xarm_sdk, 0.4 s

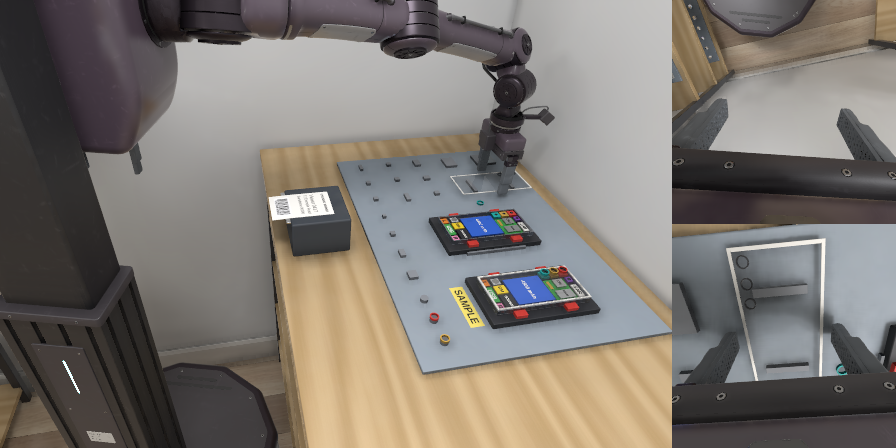R 375 -721 31, 0 0 -100, -96 -29 0, 92. L 282 122 51, 0 0 -100, 0 100 0, 110. Base. Camera -590 -437 588, 80 6 -60, 9 -100 2
right.set_servo_cartesian([375.3, -721.4, 31.0, 179.9, 0.0, -73.4])
right.set_gripper_position(714)
left.set_servo_cartesian([281.8, 121.5, 50.7, 179.9, -0.1, -180.0])
left.set_gripper_position(850)
base.move(0.0, 0.0, 0.0)

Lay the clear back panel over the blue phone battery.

right.set_servo_cartesian([375.3, -720.7, 27.2, 179.9, 0.1, -73.3])
right.set_gripper_position(582)
left.set_servo_cartesian([281.4, 121.8, 50.8, 180.0, -0.1, -180.0])
base.move(0.1, 0.0, 0.0)
